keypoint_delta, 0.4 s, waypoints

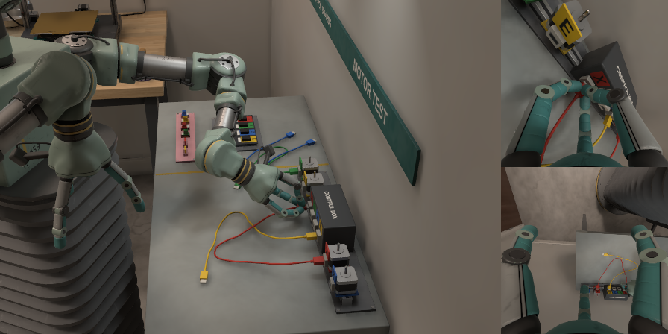R -273 617 816, 0 100 0, 36 0 93, 142, tips 0 -82 147, 71 41 147, -71 41 147. L 108 864 1161, 81 59 5, 59 -81 3, 4, tips 0 2 144, 13 -6 144, -13 -6 144. Base. Camera 914, -1 55 84, 100 1 0

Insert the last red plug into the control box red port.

R502501500500499500500499500 L506499501498502501504495501t500498499i476507485m524507486 B500500500
